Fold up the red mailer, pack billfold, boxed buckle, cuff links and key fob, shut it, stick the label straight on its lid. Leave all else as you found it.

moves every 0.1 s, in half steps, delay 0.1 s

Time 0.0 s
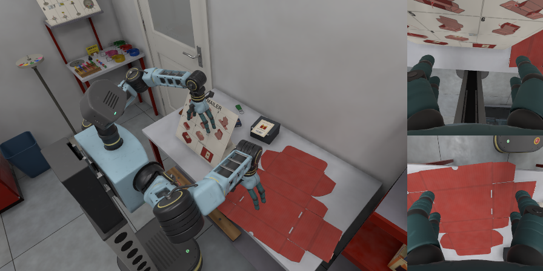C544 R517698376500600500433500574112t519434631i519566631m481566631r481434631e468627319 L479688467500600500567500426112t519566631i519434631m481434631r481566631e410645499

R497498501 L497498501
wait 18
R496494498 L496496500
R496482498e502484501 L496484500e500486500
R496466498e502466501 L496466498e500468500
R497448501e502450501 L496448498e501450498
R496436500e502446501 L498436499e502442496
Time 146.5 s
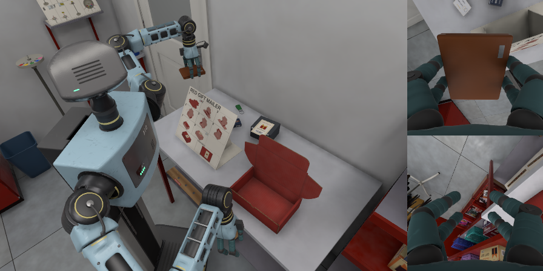C544 R501704332518596478535515593040t518472631i519528631m481528631r481472631e452659279 L475656524499600501519501402082t519548631i519451631m481451631r481548631e404607497

L557498370496576498500
L557500370496576498500
L556500372496574498500
L556498372498574499500
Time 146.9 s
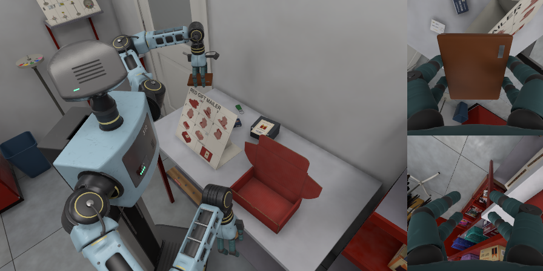C544 R501704332518596478535515593040t518472631i519528631m481528631r481472631e452659279 L485656503500600501476501403082t519548631i519451631m481451631r481548631e409609501

L557498370498574499500
L557498370498576499500
L555500369496576500500
L554500371496576500500e629540527
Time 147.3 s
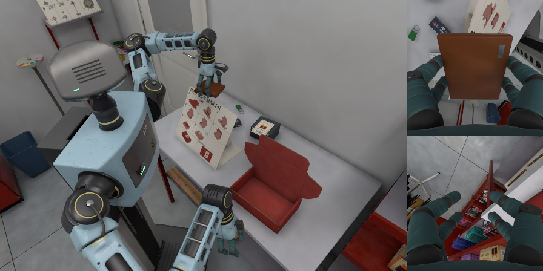C544 R501704332518596478535515593040t518472631i519528631m481528631r481472631e452659279 L495656481500600501437501422082t519548631i519451631m481451631r481548631e424611506

L556498372498576499500
L557498370498576499500
L557498370498576499500
L555500369496574498500
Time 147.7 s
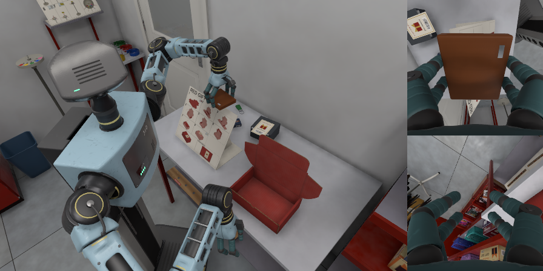C544 R501704332518596478535515593040t518472631i519528631m481528631r481472631e452659279 L505656460499600501410500456082t519548631i519451631m481451631r481548631e450621508

L556498372496574498500
L554498371498574499500e658560421
L554498371498574499500e638530414
L554498371499574497500e617498410
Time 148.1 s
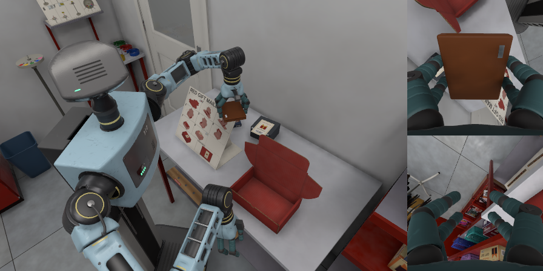C544 R501704332518596478535515593040t518472631i519528631m481528631r481472631e452659279 L515656439499600500400499498082t519548631i519451631m481451631r481548631e477633497

Re500500500 L554498371499574497500e600476409
Re500500500 L553500372499574497500e587462409
L555506373499574497500e572452406
L553516377499572497500e561450407
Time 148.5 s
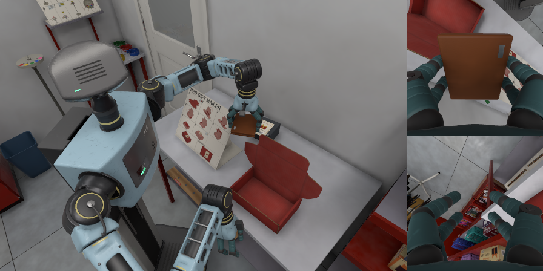C544 R501704332518596478535515593040t518472631i519528631m481528631r481472631e452659279 L524656417499600500409499540082t519548631i519451631m481451631r481548631e493628481

Re500500500 L550540389499566497500e551472414
L545566404497556496500
L531594431496542498500
L519618456496528498500
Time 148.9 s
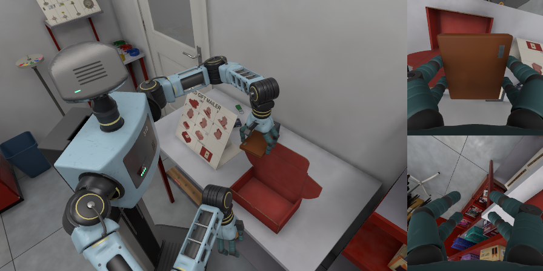C544 R501704332518596478535515593040t518472631i519528631m481528631r481472631e452659279 L533665400499600501428499569082t519548631i519451631m481451631r481548631e501626468

L508630479
L503636495
L499638502
L498638504
